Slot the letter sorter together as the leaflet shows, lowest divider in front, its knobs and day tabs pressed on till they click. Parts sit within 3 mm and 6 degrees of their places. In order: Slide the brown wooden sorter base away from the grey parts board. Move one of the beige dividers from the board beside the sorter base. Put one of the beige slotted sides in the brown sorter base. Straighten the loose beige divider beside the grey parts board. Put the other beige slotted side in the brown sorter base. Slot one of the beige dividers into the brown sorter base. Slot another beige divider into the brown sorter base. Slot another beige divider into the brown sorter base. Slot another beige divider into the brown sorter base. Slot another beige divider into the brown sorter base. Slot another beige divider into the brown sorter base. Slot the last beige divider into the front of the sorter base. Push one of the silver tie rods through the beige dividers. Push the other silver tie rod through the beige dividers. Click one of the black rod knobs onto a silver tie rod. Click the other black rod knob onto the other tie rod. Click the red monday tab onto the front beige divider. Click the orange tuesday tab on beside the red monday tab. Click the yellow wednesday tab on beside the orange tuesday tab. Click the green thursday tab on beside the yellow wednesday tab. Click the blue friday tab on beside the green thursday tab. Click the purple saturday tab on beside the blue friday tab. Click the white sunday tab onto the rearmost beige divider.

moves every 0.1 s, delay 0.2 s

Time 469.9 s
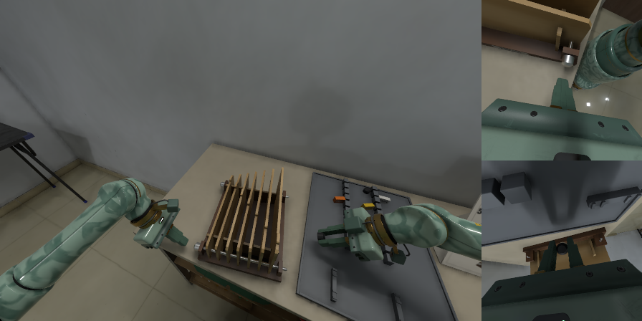C541 R556620300433572520470499405021e637552242 L459625302548587488476499403000e390594252 E500542

R467507465506499521500
R477510474504500515500
R487511486503500509500
R495508495
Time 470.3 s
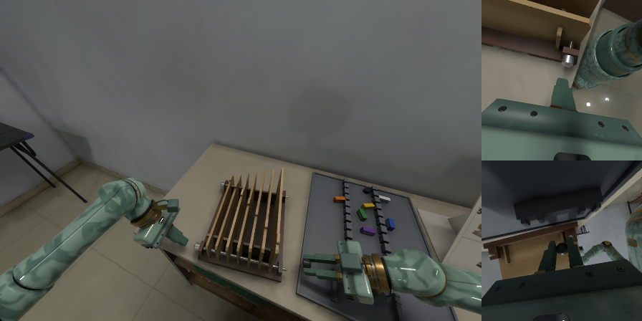C541 R541622284414545523473499404021e637556236 L459625301548587488476499403000e390594252 E500542

R499504498
R500501499500500500500
hold
hold
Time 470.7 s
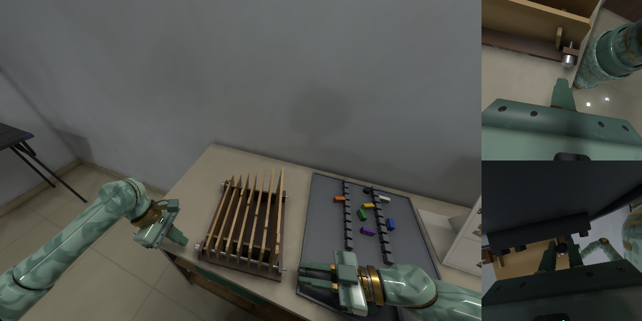C541 R539625282412540524474499404021e635562233 L459625301548587488476500403000e390594252 E500542

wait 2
R497501500500499500500 L502500499
R493503501500497500500 L505500497
R491504501500497500500 L508500496
R490503501500498499500 L509500496
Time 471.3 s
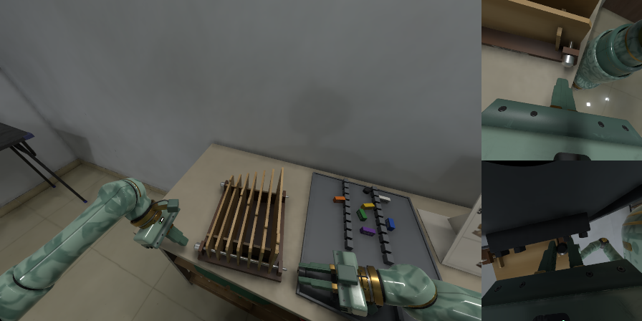C541 R538625282412540523474499403021e635563234 L459625301548587488476500403000e390594252 E500542

R491502501 L509500496
R492500501 L507500497
R495500501 L506500498
L504499498
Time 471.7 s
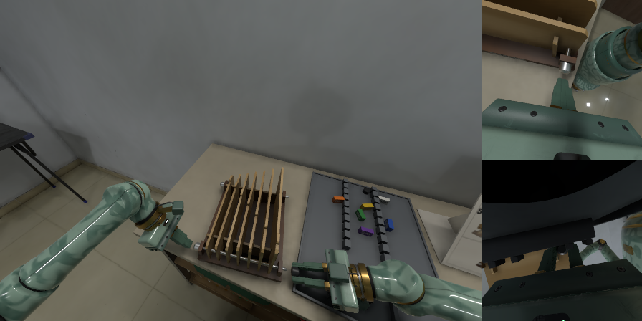C541 R535626283411541521477499403021e634565237 L463625300548587488476499403000e392595252 E500542

hold
hold
L500500500
hold
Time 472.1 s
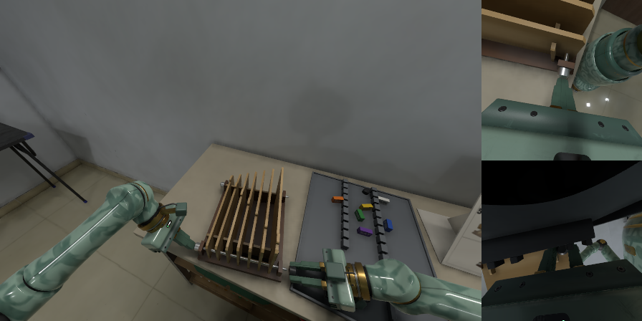C541 R533626283411541521477499403021e633566238 L464625299548587488476499403000e393596253 E500542

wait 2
R499500500
R497500500
R495500501501500501500
R493499501
R493499502
R492499502
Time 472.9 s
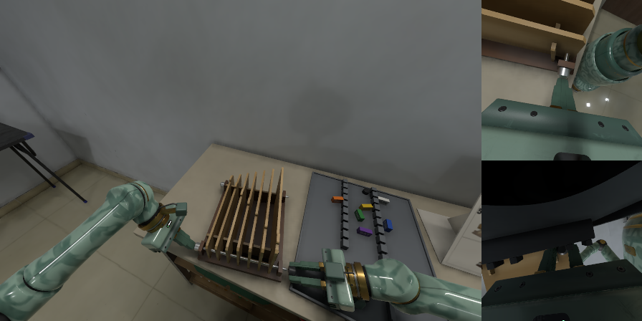C541 R533627283411541521477499403021e633566238 L464625299548587488476499403000e393596253 E500542

R493500501
R494500500
R496500500
hold
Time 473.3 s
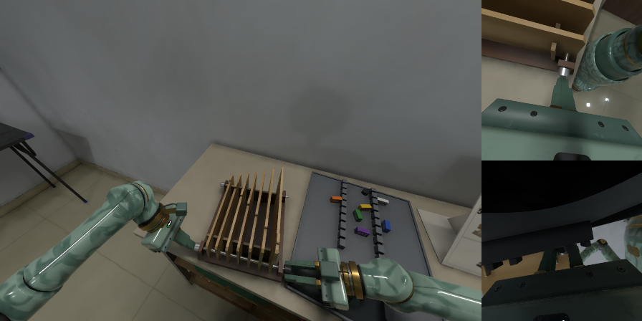C541 R530626284411540521477500403021e632568240 L464625299548587488476499403000e393596252 E500542

hold
R496499501 L503500499
R493499501 L506499498
R491499501 L509499497500500499500
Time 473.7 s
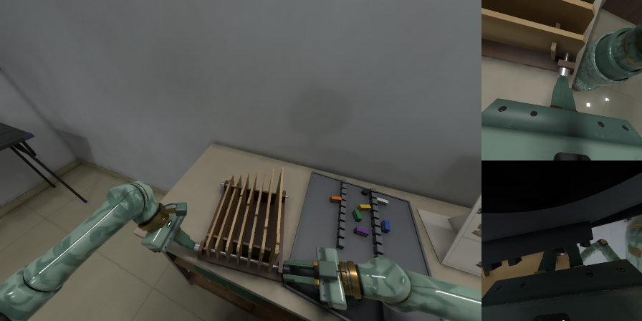C541 R529627284411541521477500403021e632568240 L464625299548587488476499403000e393596253 E500542

R489499501500499501500 L511499496
L512499496
hold
R490499501
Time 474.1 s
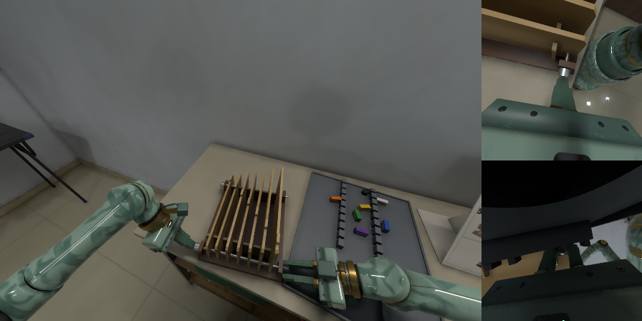C541 R529626284411541521477500403021e632568241 L464625300546588489477500403000e393596253 E500542

L511500495
hold
R491499501 L510500495
R493499501 L508499496
R495499501 L505499496
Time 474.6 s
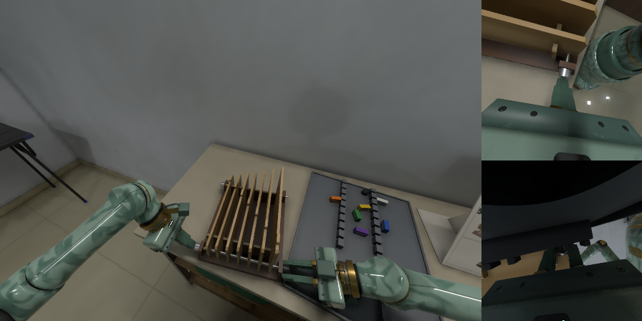C541 R529627284411541521477500403021e632568242 L465625300545589489477500403000e393596254 E500542

R497500500 L502500498
R500500499 L499500499
R502500499500500500500 L496500500
R504499499 L495500501
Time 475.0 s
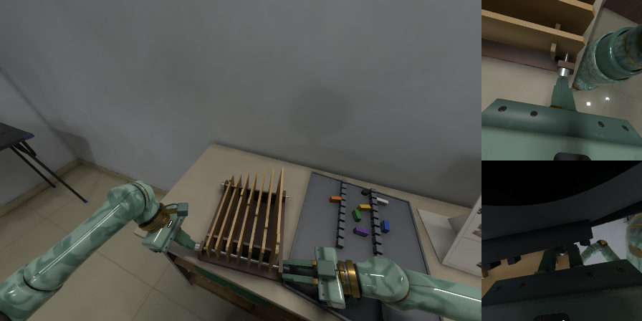C541 R529627284411541521477500403021e632568242 L465625299547588489477500403000e393596253 E500542

R504499499 L497500501
hold
hold
hold
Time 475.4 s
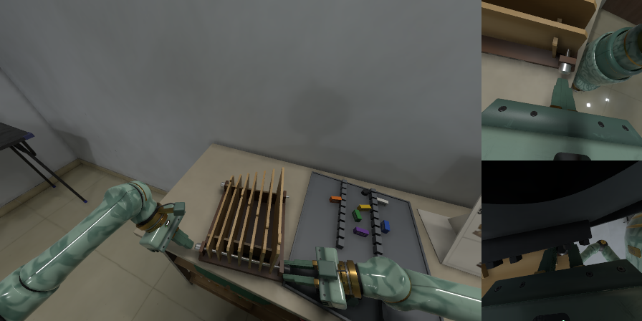C541 R530626284411541520477500403021e632568241 L463625300548587488477500403000e392595252 E500542

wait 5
R500500500
hold
L500500499
hold
R501499499500500500511
hold
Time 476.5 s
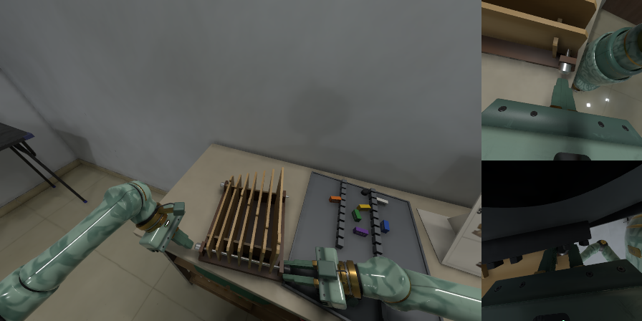C541 R529627284411541520477500403021e632568241 L463625300548587488477500403000e392595252 E500542

R500499500
hold
R502499500 L498499500
R508495498 L493499502
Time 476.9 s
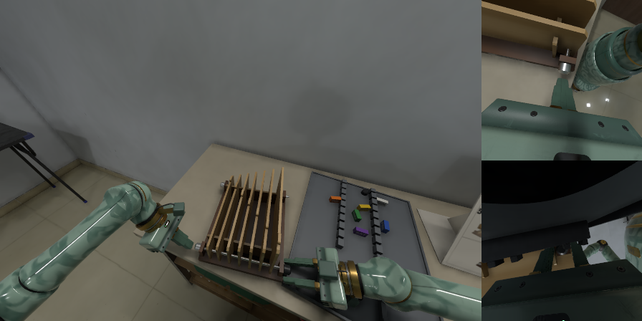C541 R529626284411541520477500403032e632568241 L463625299548587488477500403000e392595252 E500542

R516491499500500498496 L491500510501500502500
R525489505498499492500 L495501524501500506500
R531490514497499486500 L501500536502500509500
R533494523496500481500 L506500541503500510500
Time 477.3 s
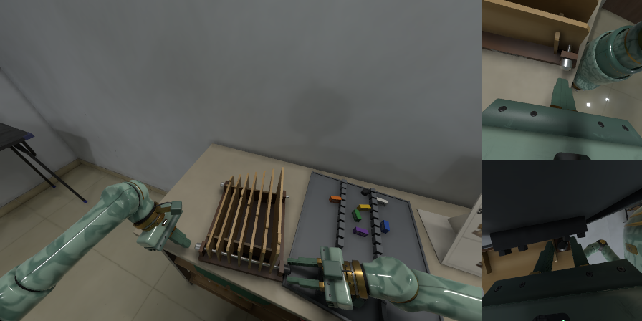C541 R533625284412542520477500403032e634565239 L461625301547587488477500403000e391594253 E500542

R532498527495500478500 L509500539503500510500e526497535
R533500531494500475500 L511500539503500510500e530496536
R540501538493500470500 L514500547503500512500e536491540
R547501544492500466500 L516500554504500514500e543486543
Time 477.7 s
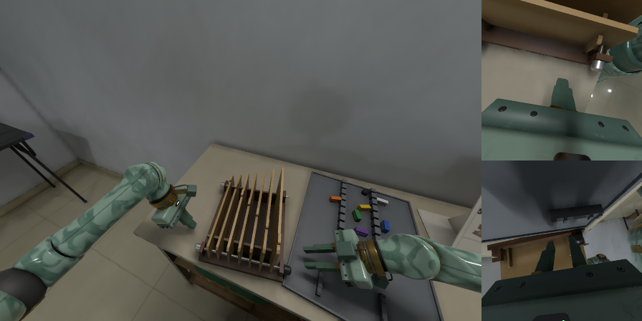C541 R545622292424563517478500402028e636553242 L462626317536593491476499403000e399592267 E500542

R550499547492500463500 L516499558505500516500e549482543
R551497546492500462500 L516499556505499515500e551480538
R550495546492500463500 L514498550504499513500e549478531
R550494546492500463500 L511498542504500511500
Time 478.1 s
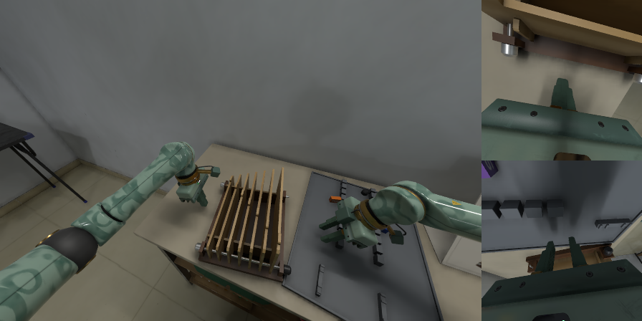C541 R564622309460591508478499402028e633552254 L468626338517598495476499403000e416587284 E500542

R549493545492499463500 L508499528503500508500
R550492545492499462500 L505500517503500505500
R549491545492499462500 L502500507
R547492544492499464500e447484549
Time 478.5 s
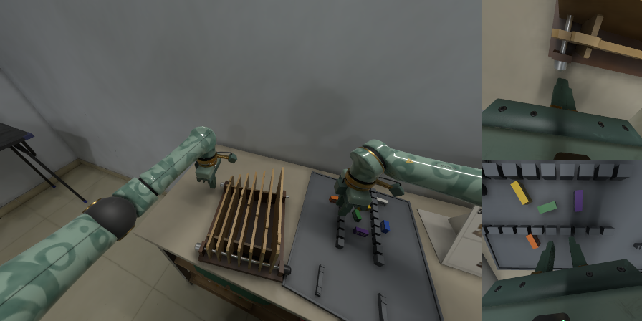C541 R585620328511599497477500403028e623549274 L473625355502600498477499403000e434578295 E500542

R543494541492499467500e443492543
R536498534494499472500
R521505521496499482500
R509509509498498491500
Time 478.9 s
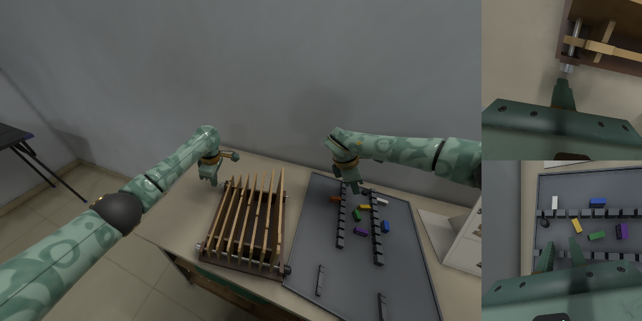C541 R605617346557581486477499403028e603543294 L474625357500600500477500403000e436577296 E500542

R502507502
R500504500
hold
hold
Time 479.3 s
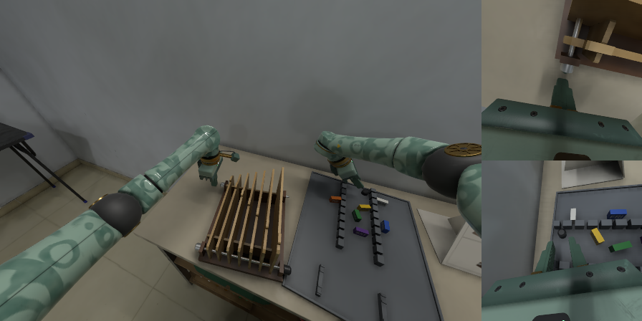C541 R611619352570569484478500402028e592548299 L474625357500600500477500403000e435577296 E500542

hold
hold
hold
R502502499
R505505498
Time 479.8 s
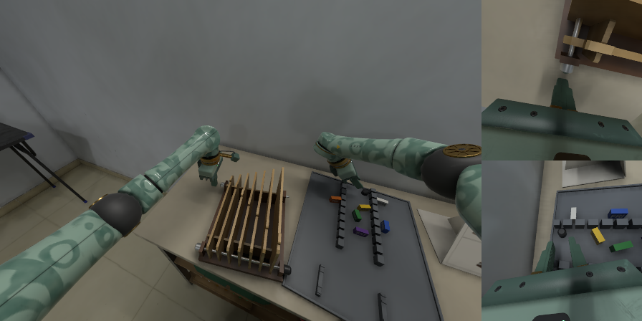C541 R611619352570569484479500402028e592548299 L474625357500600500477500403000e436577296 E500542

R509510497
R511512496
R510511496
R507507498
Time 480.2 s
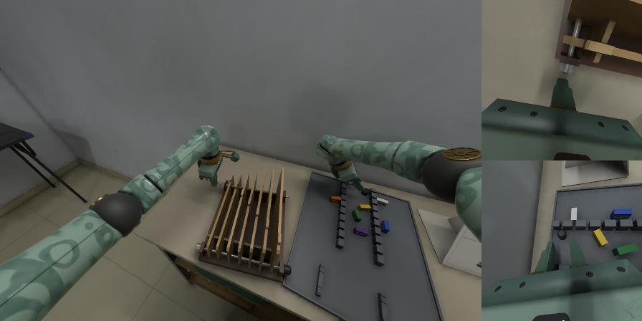C541 R614622351570569484479500402028e592549298 L474625357500600500477500403000e436577296 E500542

R504503499
hold
hold
hold
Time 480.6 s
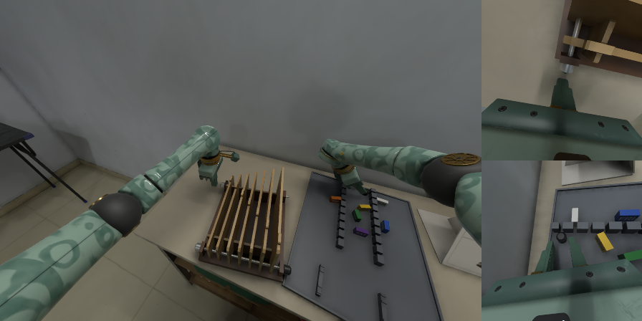C541 R616625350570569484479500402028e593552298 L474625357500600500477500403000e436577296 E500542

R500500499
R502501499
R503502499
R503503499
R503503499
R504503499
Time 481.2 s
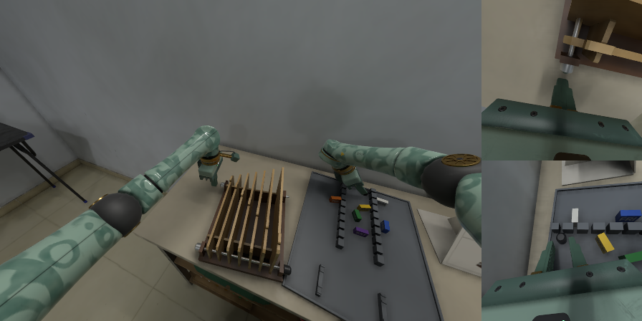C541 R617626350570569484479500402028e594552297 L474625357500600500477500403000e436577296 E500542

R504503499
R504503498
R504503498
R504503499
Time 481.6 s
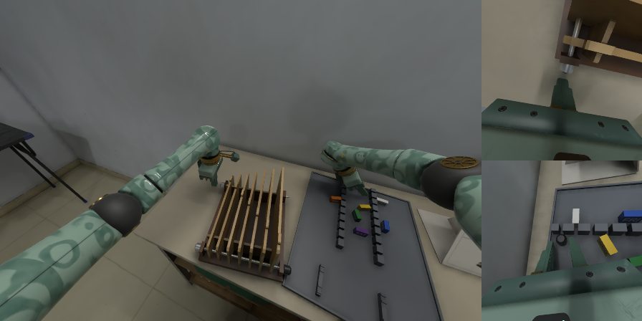C541 R619627350570569484479500402028e594553297 L474625357500600500477500403000e436577296 E500542

R503503499
R502502499
R502501499
hold
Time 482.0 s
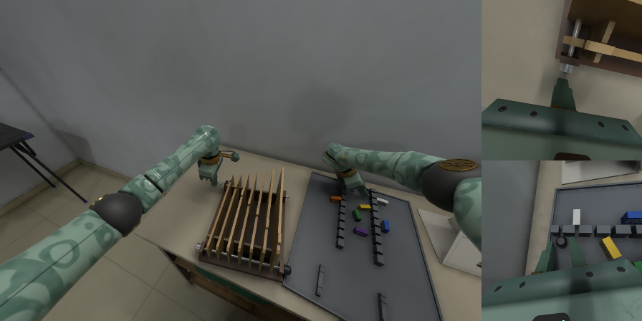C541 R620629350570569484479500402028e594554297 L474625357500600500477500403000e435577296 E500542

hold
R500499499501501500472
hold
R500499500500500500500
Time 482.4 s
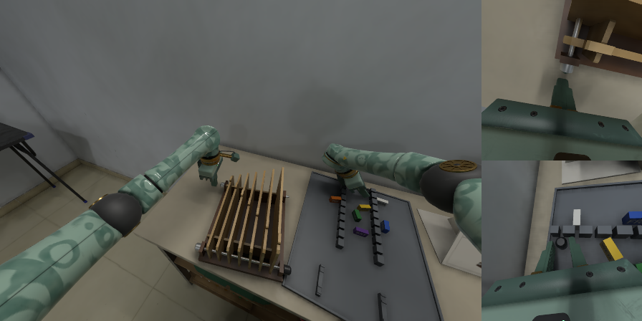C541 R621629349570569484479500402028e594555296 L474625357500600500477500403000e435577296 E500542

hold
hold
hold
R500494499 L500499500499500497500
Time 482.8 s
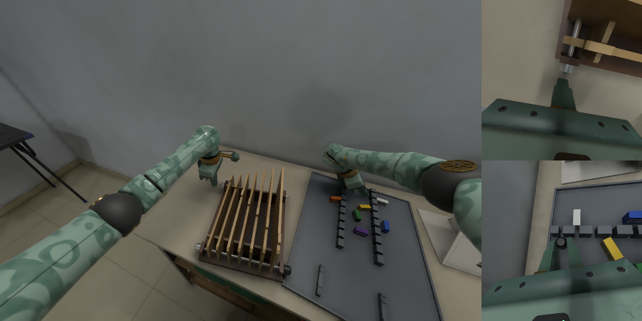C541 R621629350570570484478500402021e594555297 L474625357500600500477500403000e436577296 E500542

R498488498501500502500 L500499500498500493500
R487481497502500509500 L499498500497500488500
R474477494504500518500 L499498499497500485500
R459475491506501528500 L499497499497500487500
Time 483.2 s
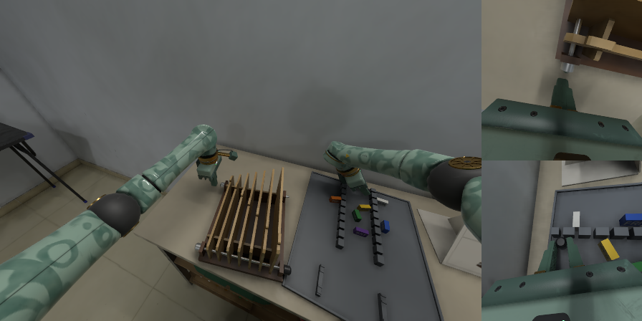C541 R620626349569571485478500402021e596553296 L474625357506600498477500403000e435577295 E500542

R449476489507501535500 L500498499498500491500
R443482489507500538500 L501499500499500495500
R441489490508500539500
R440497490508500540500
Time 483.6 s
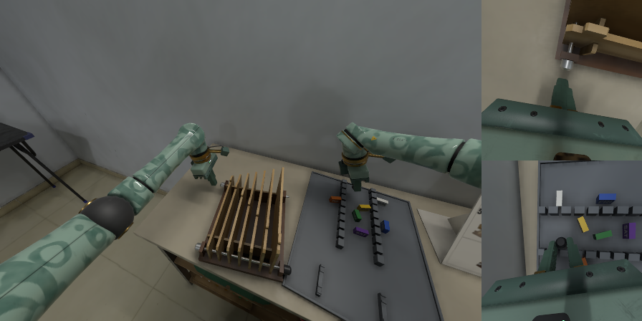C541 R602617346535593493478501402021e609543289 L474625357523597494477500403000e431578295 E500542

R440502489509500540500
R440507489509500540500 L500499499
R441510490509501540500
R447512491508501537500
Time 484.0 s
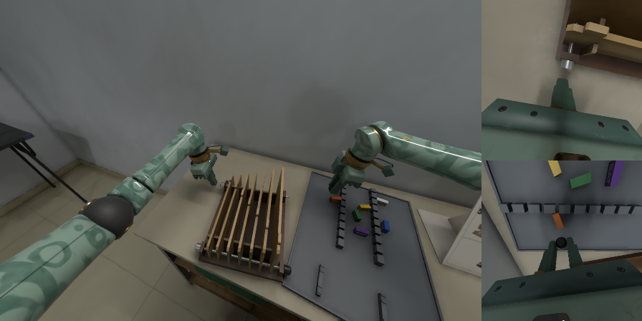C541 R578616342482598504478500402021e620549278 L474625357524597494477500403000e431578294 E500542

R455511492507501532500
R468508494505500523500
R481505497503500514500
R491503498502501507500
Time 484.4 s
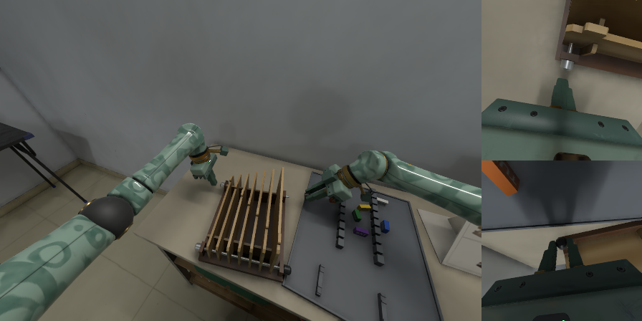C541 R558621339439578514478500403021e623561269 L474625357523597494477500403000e431578294 E500542

hold
hold
hold
hold
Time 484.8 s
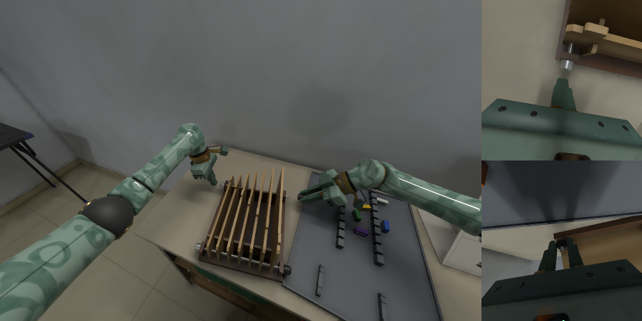C541 R554622338432572516477500403021e623565267 L474625357523597494477500403000e431578294 E500542

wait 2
R496502501 L502499498
R493505502500499500500 L505499497500499500500
R490507502 L508500497
R489506502 L508499497
R490504502 L506499497
R492501502 L504499498
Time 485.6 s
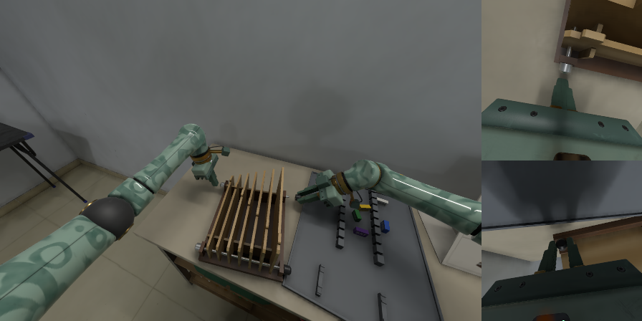C541 R552624339432572515478500402021e622566268 L475625356523597494477500403000e432579294 E500542

R496499501
R498499500
hold
hold
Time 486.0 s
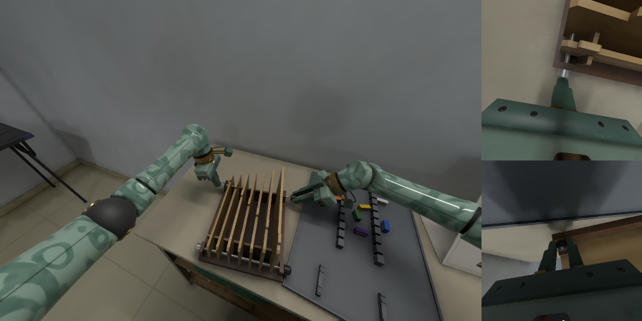C541 R549625340432572516478500403021e620567270 L477625356523597494478500403000e432579294 E500542

hold
R498499500
R496499501
R495499501
R495500501
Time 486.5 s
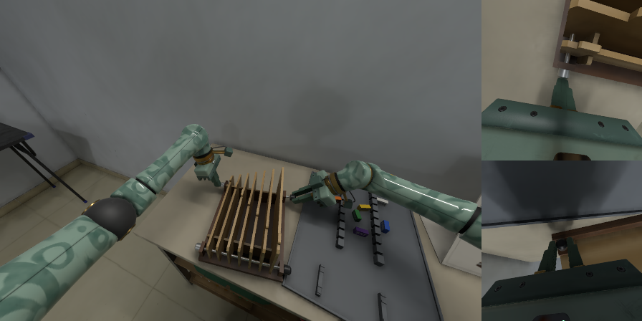C541 R548625340432572516478500403021e620567270 L477624356523597494477500403000e432579294 E500542

R495500500
R494499500
R494499501
R495499501
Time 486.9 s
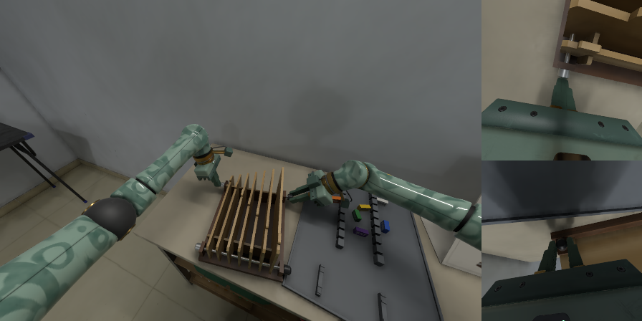C541 R546625340432572516478500403021e619568271 L477625356523597494477500403000e432579294 E500542

hold
L501499499
hold
hold
R496499500 L504500499499500499500
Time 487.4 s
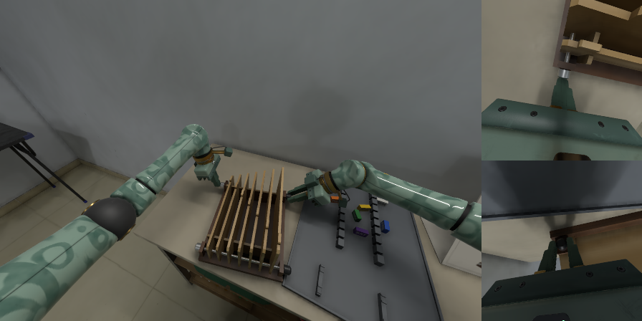C541 R545625341433572516478500403021e618568272 L477624356523597495478500403000e432579294 E500542

R493499501 L507500498
R491499501 L510499497
R489499501 L513499496
hold
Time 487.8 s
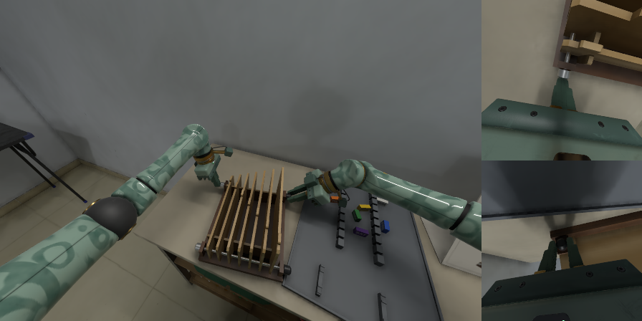C541 R544625341433573516477500403021e618568272 L477625356522597494478499402000e433579294 E500542

hold
hold
R491499500 L509498497
R494499500500500502500 L507498498
R497499499500500501500 L503499499
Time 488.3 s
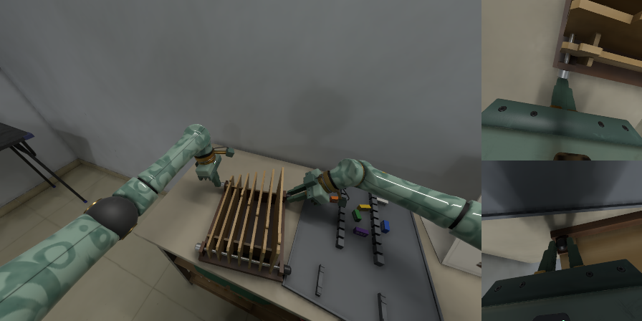C541 R544625341434573516477500403021e618568273 L477625356521598494478499402000e433578295 E500542

R500499499 L500500499
R502500499 L497500500
R504500499500500500500 L495499501
L496499501
